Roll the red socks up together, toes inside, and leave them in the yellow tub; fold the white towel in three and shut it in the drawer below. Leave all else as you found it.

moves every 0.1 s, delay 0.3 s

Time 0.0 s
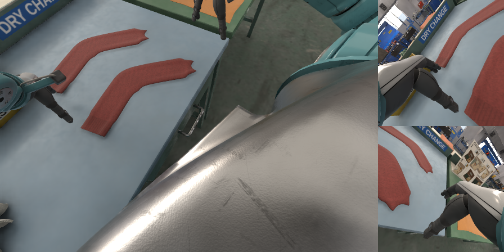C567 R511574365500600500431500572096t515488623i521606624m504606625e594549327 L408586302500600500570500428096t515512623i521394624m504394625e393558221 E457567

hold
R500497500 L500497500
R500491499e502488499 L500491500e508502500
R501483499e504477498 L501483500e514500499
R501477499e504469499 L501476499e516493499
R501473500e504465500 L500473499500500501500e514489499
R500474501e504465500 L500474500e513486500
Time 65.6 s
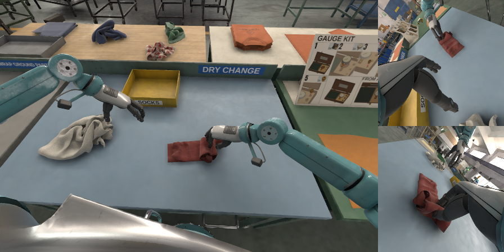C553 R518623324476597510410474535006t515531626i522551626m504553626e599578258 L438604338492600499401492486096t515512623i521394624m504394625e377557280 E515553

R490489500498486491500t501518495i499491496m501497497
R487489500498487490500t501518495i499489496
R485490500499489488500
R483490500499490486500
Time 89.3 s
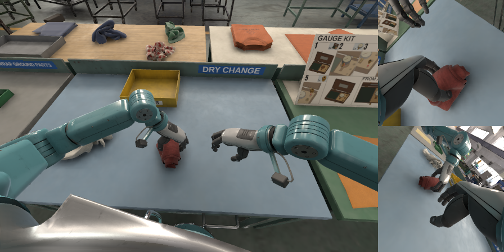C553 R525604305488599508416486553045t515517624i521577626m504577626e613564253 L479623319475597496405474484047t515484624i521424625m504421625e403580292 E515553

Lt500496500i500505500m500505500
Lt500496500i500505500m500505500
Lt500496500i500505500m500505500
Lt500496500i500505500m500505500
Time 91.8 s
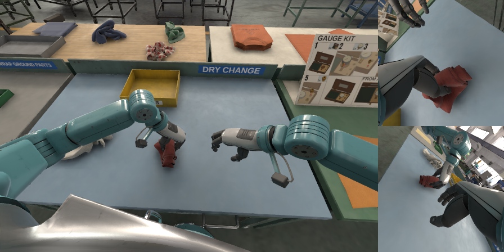C553 R525604305488599508416486553045t515517624i521577626m504577626e613564253 L479623319475597496405474484012t516474626i521446626m504447626e403580292 E515553

L500501500
Lt500482495
hold
L500501500
hold
hold
L500501500
hold
hold
L500501500
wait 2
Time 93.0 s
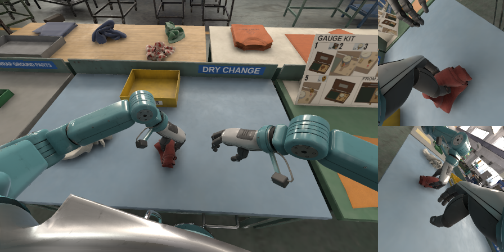C553 R525604305488599508416486553045t515517624i521577626m504577626e613564253 L479623319475597496405474484012t516474626i521447626m503447626e403580292 E515553

L500501500
hold
L500502500
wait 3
L499496500
L499490500
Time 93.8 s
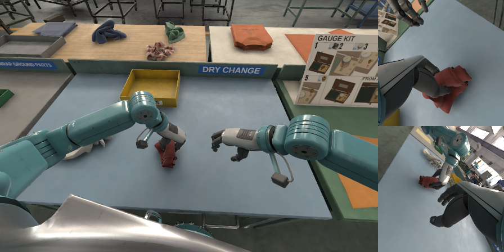C553 R525604305488599508416486553045t515517624i521577626m504577626e613564254 L480624319474597496405474484012t516474626i521447626m503447626e403580291 E515553

L500481500
L500472501500499499500
L498467504501497497500
L495467508502494495500
L493469511502491493500
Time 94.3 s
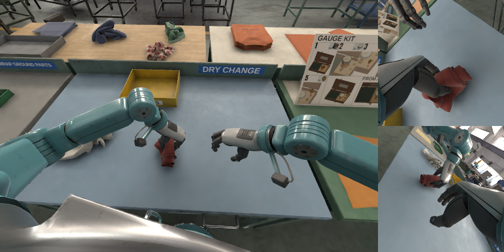C553 R525604305488599508416486553045t515517624i521577626m504577626e613564253 L479620318475597496405474484012t516474626i521447626m503447626e403579292 E515553

L491471513502489491500
L490473515503489490500
L490474515504489490500
L490474515504488490500
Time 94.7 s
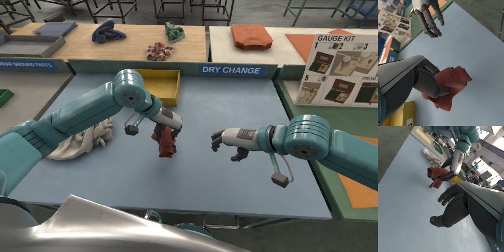C553 R525604305488599508416486553045t515517624i521577626m504577626e613564253 L478606321481598497405481476012t516474626i521447626m503447626e400575294 E515553

L491475514503489491500
L493481511502492493500
L496487507502494495500
L498493503501496497500
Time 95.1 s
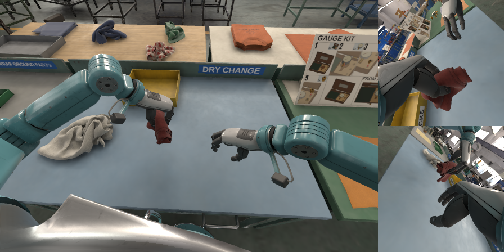C553 R525604305488599508416486553045t515517624i521577626m504577626e613564253 L474595328497600500409497459012t515474625i521447626m503447626e392570291 E515553

L499498501
hold
hold
hold
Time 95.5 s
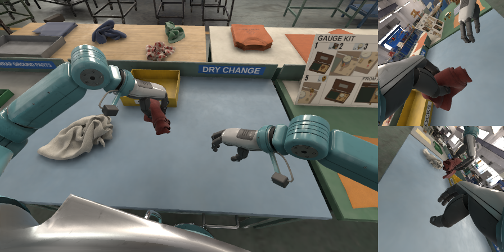C553 R525604305488599508416486553045t515517624i521577626m504577626e613564253 L472588331504600503413505451012t515474625i521447626m503447626e389568289 E515553

hold
hold
hold
hold
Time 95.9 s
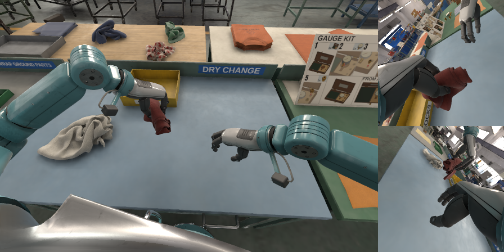C553 R525604305488599508416486553045t515517624i521577626m504577626e613564253 L472588331504600503413505451012t515474625i521447626m503447626e389568289 E515553

hold
L499500501
L497500507501498499500
L493500514502495498500
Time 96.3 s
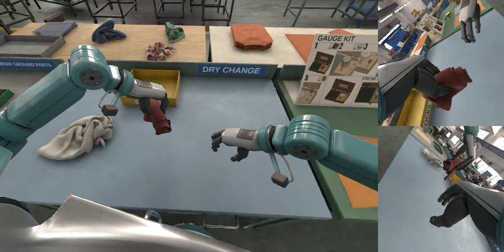C553 R525604305488599508416486553045t515517624i521577626m504577626e613564253 L472588331504600503413505451012t515474625i521447626m503447626e389568289 E515553

L487500526503490498500
L481500536504486497500
L478500542505484496500
L477501544506483496500
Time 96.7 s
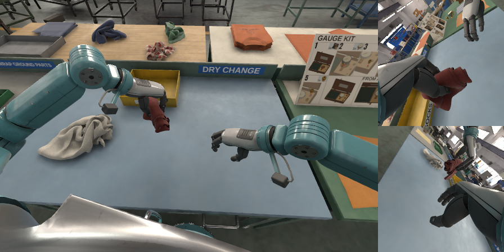C553 R525604305488599508416486553045t515517624i521577626m504577626e613564253 L471588334506600504415507448012t515474625i521447626m503447626e388568288 E515553

L477500544506482496500
L478500544506482496500
L478501545506483496500
L478501545506483496500
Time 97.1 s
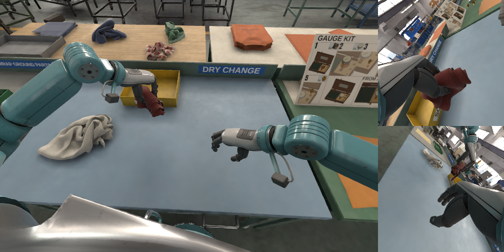C553 R525604305488599508416486553045t515517624i521577626m504577626e613564253 L462589351509599512429515431012t514474625i521447626m503447626e387567287 E515553

L479501545506482497500
L482501546506482497500
L489502547506483496500
L497505548506484496500
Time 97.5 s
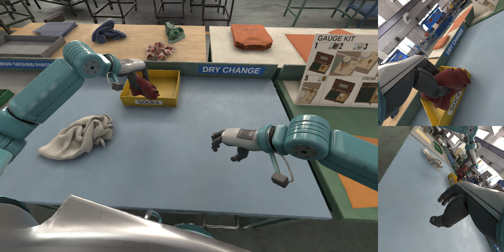C553 R525604305488599508416486553045t515517624i521577626m504577626e613564253 L452589370510597522449524417012t514474625i521447626m503447626e389570288 E515553

L503511544505486497500
L507518537505489498500
L506528525503493499500
L505535515502496500500
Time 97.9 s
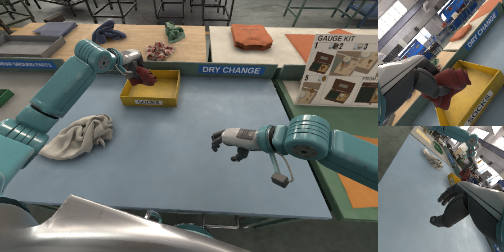C553 R525604305488599508416486553045t515517624i521577626m504577626e613564254 L446590390509594532472533410012t513474625i521447626m503447626e399573294 E515553

L504536511
L504533512
L503528515
L504524516
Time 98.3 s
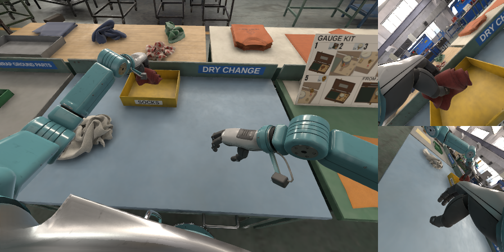C553 R525604305488599508416486553045t515517624i521577626m504577626e613564253 L448601402507593536483537409012t513474625i521447626m503447626e410578298 E515553

L503521512502500500500
L501519505503500499500
L499516497504500499500
L498514493504500500500
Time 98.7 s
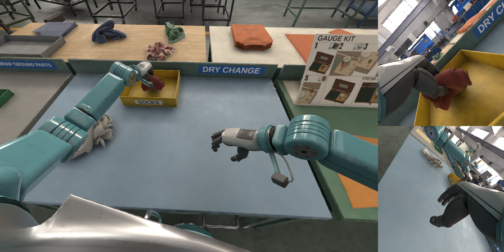C553 R525604305488599508416486553045t515517624i521577626m504577626e613564253 L449613408506593537484537409012t513474625i521447626m503447626e417579300 E515553

L499510493504500500500
L500507496
L500504498
hold
